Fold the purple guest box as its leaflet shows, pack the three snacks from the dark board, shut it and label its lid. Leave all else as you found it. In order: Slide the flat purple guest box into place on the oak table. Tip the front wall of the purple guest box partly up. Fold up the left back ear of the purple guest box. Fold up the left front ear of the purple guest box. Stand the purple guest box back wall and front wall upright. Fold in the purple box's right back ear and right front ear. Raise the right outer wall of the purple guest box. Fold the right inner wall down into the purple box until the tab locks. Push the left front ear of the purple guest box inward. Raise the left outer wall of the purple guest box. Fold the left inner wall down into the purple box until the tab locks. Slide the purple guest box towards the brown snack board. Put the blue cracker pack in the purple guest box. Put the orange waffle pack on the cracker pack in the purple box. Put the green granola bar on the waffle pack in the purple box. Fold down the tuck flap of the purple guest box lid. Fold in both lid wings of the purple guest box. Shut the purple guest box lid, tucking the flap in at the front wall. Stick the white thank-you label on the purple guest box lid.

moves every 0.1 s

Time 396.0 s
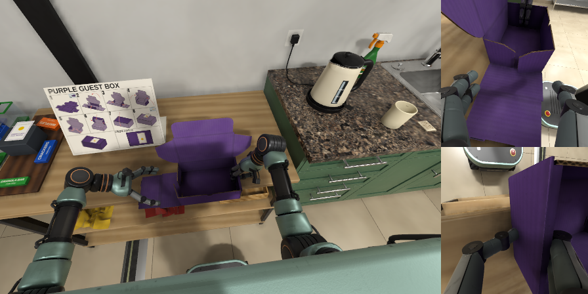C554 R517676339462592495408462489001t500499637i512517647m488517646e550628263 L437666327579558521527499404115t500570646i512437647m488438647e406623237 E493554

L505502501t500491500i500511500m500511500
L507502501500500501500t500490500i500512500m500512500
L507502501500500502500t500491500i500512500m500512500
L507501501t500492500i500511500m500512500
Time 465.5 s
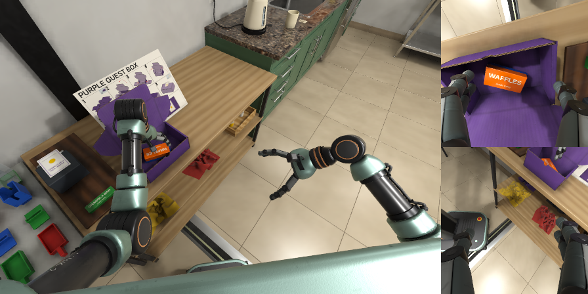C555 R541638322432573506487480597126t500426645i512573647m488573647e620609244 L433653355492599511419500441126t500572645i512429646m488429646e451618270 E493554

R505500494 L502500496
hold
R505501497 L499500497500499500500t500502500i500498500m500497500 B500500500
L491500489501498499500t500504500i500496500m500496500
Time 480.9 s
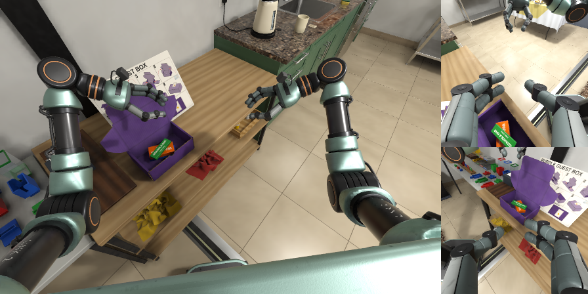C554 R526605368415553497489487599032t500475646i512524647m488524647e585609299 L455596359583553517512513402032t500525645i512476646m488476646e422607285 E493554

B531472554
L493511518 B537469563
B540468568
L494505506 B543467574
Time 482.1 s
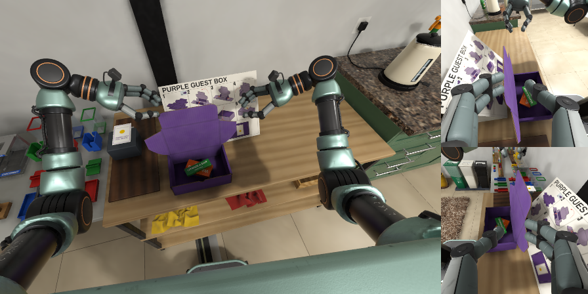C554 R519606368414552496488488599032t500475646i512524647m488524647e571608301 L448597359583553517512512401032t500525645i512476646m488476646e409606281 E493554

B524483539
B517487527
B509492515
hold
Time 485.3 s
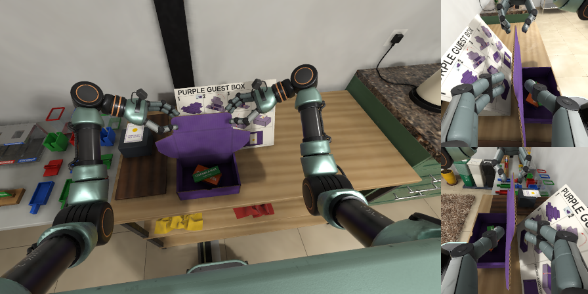C554 R507612366415552495488489599032t500475646i512524647m488524647e565612295 L460612360583553517513511401032t500525645i512476646m488476646e422613277 E493554

R490505498
hold
R500499499
hold
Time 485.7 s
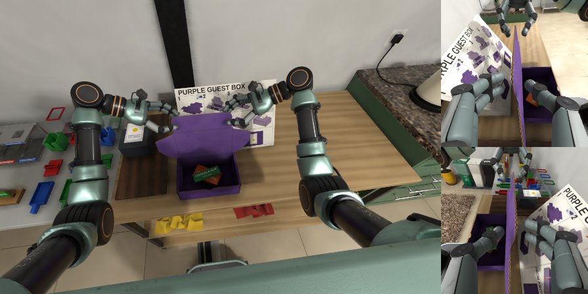C554 R506613366415552495488488599032t500475646i512524647m488524647e563612295 L460612360583553517513511401032t500525645i512476646m488476646e422613277 E493554

hold
hold
R499498498
R498497498
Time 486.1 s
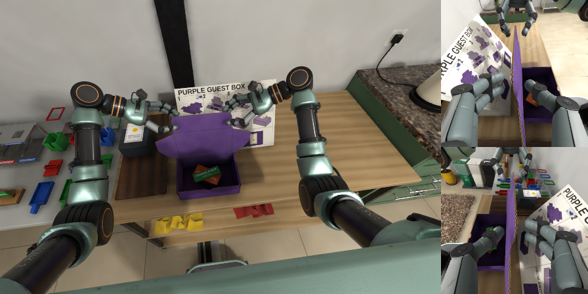C554 R506613366415552495488488599032t500475646i512524647m488524647e563613295 L460612360583553517513511401032t500525645i512476646m488476646e422613277 E493554

R498497498
hold
hold
Rt500502500i500499500m500499500
Rt500506500i500495500m500495500 Lt500496500i500505500m500505500
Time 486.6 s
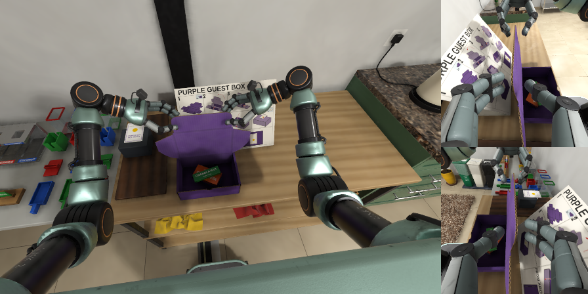C554 R505612365415552495488488599031t500476646i512524647m488524647e562613295 L460612360583553517513511401031t500525645i512476646m488476646e422613277 E493554

hold
Rt500506500i500495500m500495500 Lt500496500m500505500
Rt500506500i500495500m500495500 Lt500496500i500505500m500505500
Rt500506500i500495500m500495500 Lt500496500i500505500m500505500
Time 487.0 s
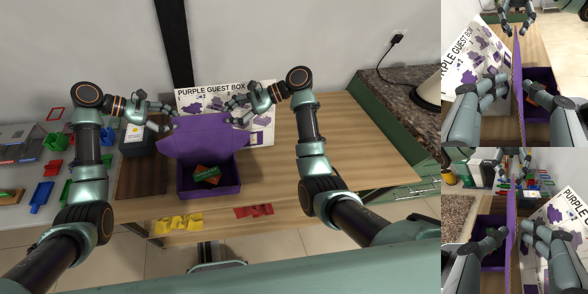C554 R505612365415552495488488599017t500483646i512517647m488517647e562613295 L460612360583553517513511401020t500520645i512482646m488482647e422613277 E493554

Rt500506500i500495500m500495500 Lt500496500m500505500
Rt500506500i500495500m500495500 Lt500496500i500505500m500505500
Rt500506500i500495500m500495500 Lt500496500i500505500m500505500
Rt500506500i500495500m500495500 Lt500496500i500505500m500505500
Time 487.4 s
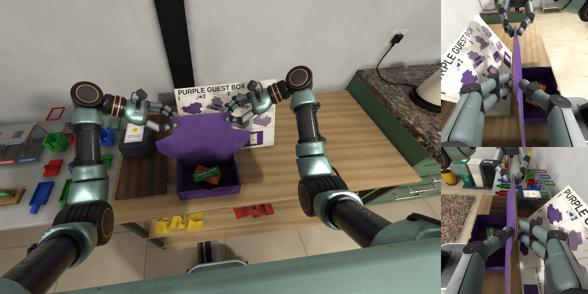C554 R505612365415552495488488599004t500490646i512512647m488512647e562613295 L460612360583553517513511401010t500515645i512488647m488488647e422613277 E493554

Rt500505500i500495500m500495500 Lt500496500i500505500m500505500
Rt500501499i500499500m500495500 Lt500496500i500501500m500505500
Rm500495500 Lt500496500i500499500m500505500
Rt500507497i500495498m500497499 L500499499t500496500i500499500m500504500
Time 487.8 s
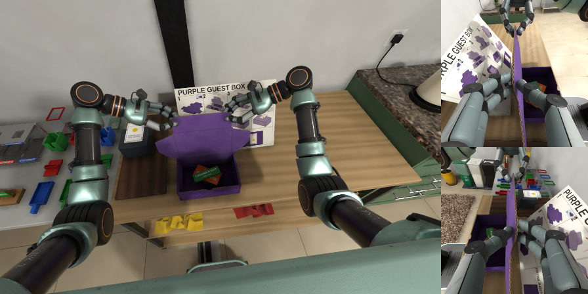C554 R505612365415552495488488599001t500491646i512511647m488507647e562613295 L460612360583553517513511401002t500510645i512489647m488493647e422613277 E493554

Rt500514494i500490496m500494496 Lt500496500
Rt500519491i500486494m500490494 Lt500497498i500504498m500503498
Rt500518491i500485493m500488494 Lt500491496i500509497m500509496
Lt500486492i500513494m500513493
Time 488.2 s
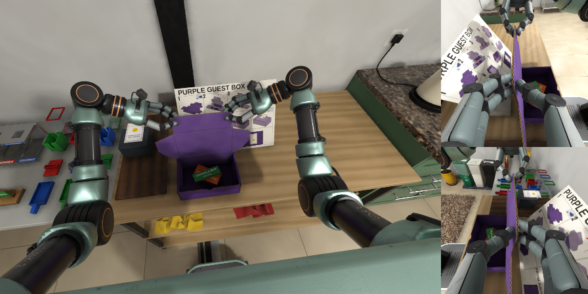C554 R505612365415552495488489599000t500494645i512511647m488507646e562613295 L460612360583553517513511401000t500509645i512490646m488494647e422613277 E493554

Lt500485492i500512495m500513493
R502500493509500500500 L501500493509500501500t500485492
R505503484522499502500 L504503484522500503500m500513494
R507507477530499503500 L505507477530500504500
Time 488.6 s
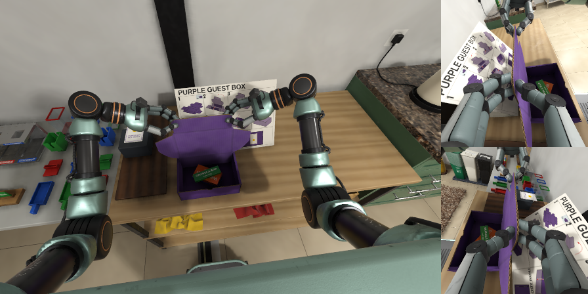C554 R506613362414550506487467594000t500494645i512511647m488507646e565617289 L461613356582550528512532406000t500508644i512491646m488495646e422617271 E493554

R506511476532500503500 L504511476532500504500i500512495
R506516480532500504500 L504516480532500505500
R505521484533500504500 L503521484533500505500
R504523488532500504500t500515492i500484493m500486493 L503524488532500504500
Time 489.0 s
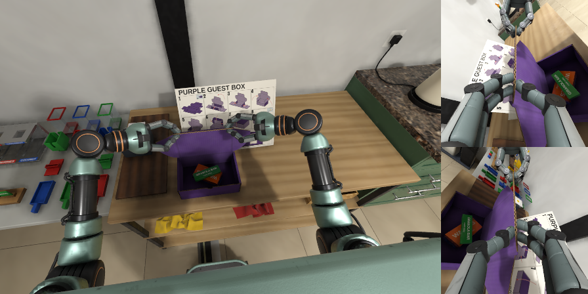C554 R507618355411536527491427567000t500495645i512509646m488510647e572626269 L462618349579535550509574433000t500507644i512493645m488493647e421626250 E493554

R504523490532500504500i500486494m500484492 L502524490532500504500i500509496m500517492
R504524492532501504500 L502525491532500505500
R503524494532501504500i500489495m500482492 L502525494531500505500t500486493i500507497m500517492
R503524498531500504500 L501525498530500504500
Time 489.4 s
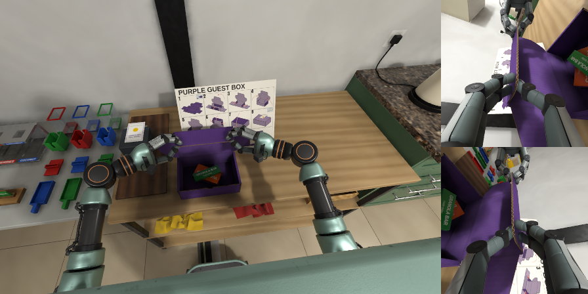C554 R508627352409514540497403525000t500494645i512507646m488511647e574629252 L462626346578513561503597475000t500508644i512494645m488491647e423629233 E493554

R502524502529500504500 L501525503529500504500
R502518503520501502500i500490496m500483493 L500519504520500503500i500506498m500518493
R502501500498501499500 L501502501498500500500
R503486497479500497500 L502488498479500498500
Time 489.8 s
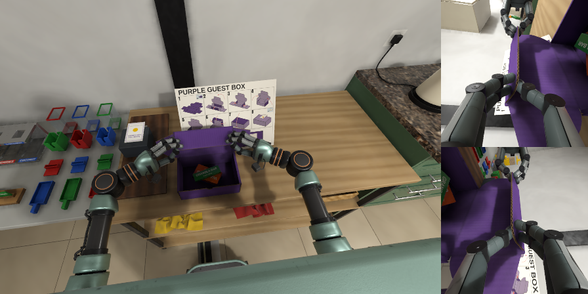C554 R508629352409506542498401511000t500494646i512507646m488512647e572629249 L462629346577505563502599490000t500507644i512494645m488490647e426629230 E493554

R503480497470499496500i500492496m500480491 L501482498470500497500i500505498m500521491
R502478500468500496500 L501479500468500496500m500522490
R501478505467500496500 L500480505467500496500
R500480508468500496500 L499481508467500496500
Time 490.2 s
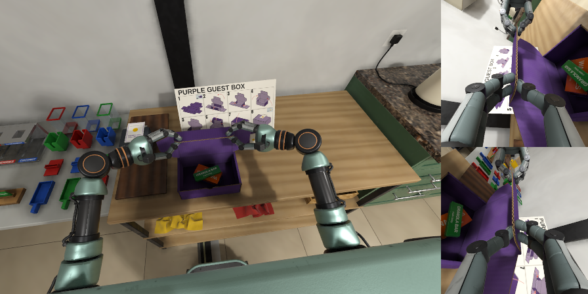C554 R508621353410530533492417555000t500494646i512508646m488510646e574628258 L462620347578528555507584447000t500508644i512493646m488492647e422628238 E493554

R500487506479500497500 L498488506478500497500
R501494502 L499495502491500499500
hold
hold
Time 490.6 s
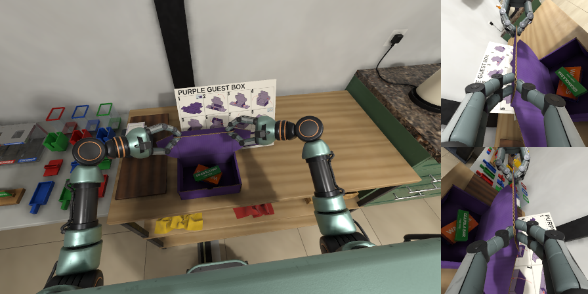C554 R508619354411536529491424565000t500494646i512508646m488509646e573627264 L462618348579534551508576436000t500508644i512493646m488492647e421627244 E493554

hold
hold
R500500500 L500500500
hold
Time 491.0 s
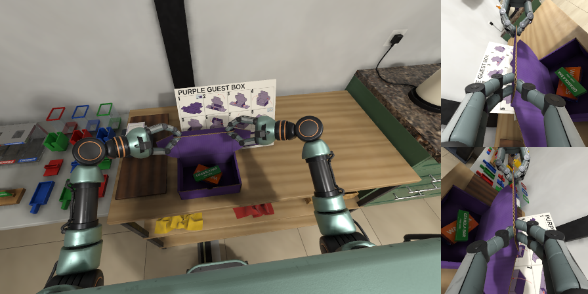C554 R507619354411535529491424565000t500494646i512508646m488509646e573627264 L462618348579534551508576436000t500508644i512493646m488492647e421627244 E493554

hold
hold
R500499499 L500499499
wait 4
Rt500508496i500495498m500491496 Lt500493497i500503499m500510496
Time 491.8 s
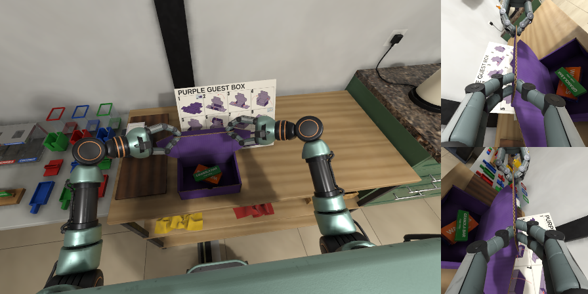C554 R507618354411535529491424564000t500494646i512508646m488509646e573627264 L462618348579534551508576436000t500508644i512493646m488493647e421627244 E493554

Rt500499500i500499500m500499500 Lt500499500i500501500m500501500
Rt500499500i500501500m500501500 Lt500501500i500498500m500499500
Rt500498500i500503500m500503500 Lt500502500i500497500m500497500
Rt500497500i500504500m500504500 Lt500503499i500496499m500496499
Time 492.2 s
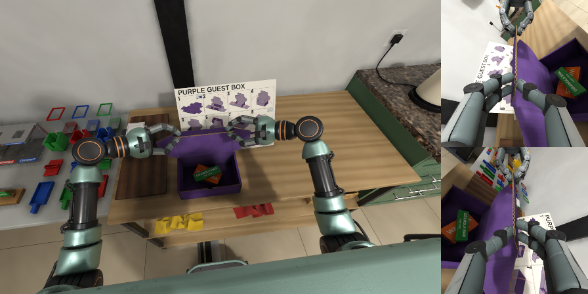C554 R507618354411535529491424565002t500491646i512510646m488512647e573627264 L462618348579535551508576436003t500510645i512491646m488490647e420627244 E493554

Rt500490500i500509500m500508500 Lt500508499i500492500m500491499
Rt500483499i500515500m500514500 Lt500514501i500487501m500486500
Rt500486499i500511500m500510500 Lt500512501i500488501
Lm500493500
